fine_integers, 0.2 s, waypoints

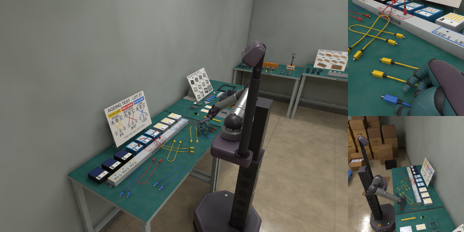R 344 -181 34, -31 52 -80, 86 50 0, 12, tips 15 28 124, 15 66 125, 7 44 74, -10 41 67, -21 39 59. Base. Camera -279 1302 1040, 46 -75 -47, -85 -52 0
34390,-18117,3363,-12709,-22052,-4235,1225,1490,2782,12421,1537,6640,12501,657,4374,7370,-981,4053,6663,-2142,3907,5949,0,0,0

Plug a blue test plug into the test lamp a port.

33550,-16542,1049,-12882,-21956,-4275,893,1490,3182,12421,1537,6340,12501,652,4374,7379,-988,3994,6715,-2100,3884,5912,29,-21,5
